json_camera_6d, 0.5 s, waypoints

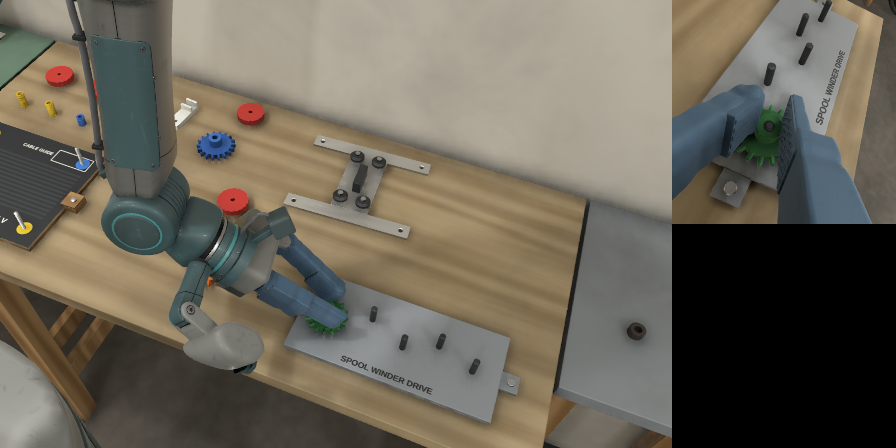R -5 106 739, 76 50 42, -16 77 -62, 17. Camera 685, 4 -62 -78
{"arm": {"position": [-0.005, 0.106, 0.739], "rotation": [0.629, -0.405, -0.664, -0.162, 0.767, -0.621], "gripper": 0.017}}

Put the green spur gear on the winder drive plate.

{"arm": {"position": [-0.006, 0.109, 0.743], "rotation": [0.630, -0.404, -0.663, -0.162, 0.767, -0.621], "gripper": 0.033}}
